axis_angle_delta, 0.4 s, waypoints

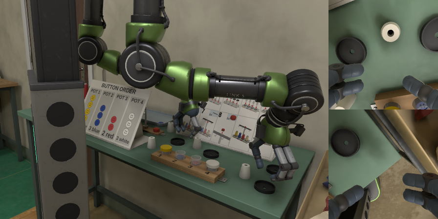R 341 -364 95, -1 -5 -100, -17 -98 5, 49, tips 0 -34 130, 12 33 132, -12 33 132. L 339 26 62, -1 8 -100, 6 -100 -8, 49, tips 0 34 130, 12 -32 131, -12 -32 131. Base. Camera -186 -779 429, 45 85 -27, 89 -46 3

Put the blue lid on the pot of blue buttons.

right position: 0.0 0.0 0.0; gripper: 5.0; thumb: 0.0 0.0 0.0; index: 0.0 0.0 0.0; middle: 0.0 0.0 0.0
left position: 1.2 17.6 -0.4; rotation: 0.13 -0.03 -0.99 16.5; gripper: 4.9; thumb: 0.0 0.0 -0.1; index: 0.0 0.0 0.0; middle: 0.0 0.0 0.0
base: 0.0 0.0 0.0
